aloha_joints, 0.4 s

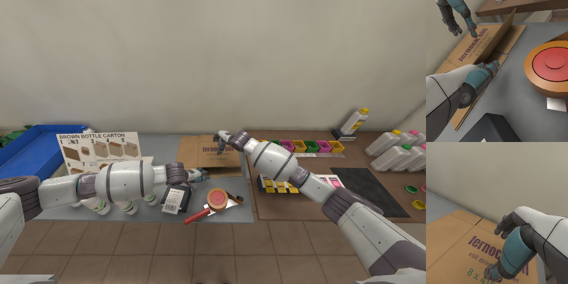R joints 50 32 -56 93 27 -47 51, 752 -29 858, 12 31 -94, 97 15 17, 79, tips 21 8 154, 34 107 155, 9 107 154. L joints 62 49 -89 115 32 -59 53, 503 111 778, -17 10 -98, -88 44 19, 34, tips 72 -128 92, 38 -177 119, 7 -187 129. Torso joints 550. Base. Head 0 46. Camera 132 -1 1531, 70 0 -72, 0 -100 0
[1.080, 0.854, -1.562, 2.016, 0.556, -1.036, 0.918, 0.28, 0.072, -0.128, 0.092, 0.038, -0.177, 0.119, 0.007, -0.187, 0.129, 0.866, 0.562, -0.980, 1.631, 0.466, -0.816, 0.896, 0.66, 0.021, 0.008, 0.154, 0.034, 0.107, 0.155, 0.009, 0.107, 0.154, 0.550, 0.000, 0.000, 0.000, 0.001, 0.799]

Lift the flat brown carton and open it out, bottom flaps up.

[1.097, 0.833, -1.575, 1.982, 0.637, -1.063, 0.883, 0.16, 0.072, -0.128, 0.093, 0.038, -0.177, 0.118, 0.007, -0.172, 0.142, 0.639, 0.644, -0.845, 1.822, 0.302, -0.655, 1.080, 0.40, 0.022, 0.024, 0.154, 0.034, 0.090, 0.155, 0.009, 0.092, 0.154, 0.550, 0.000, 0.000, 0.000, 0.004, 0.800]
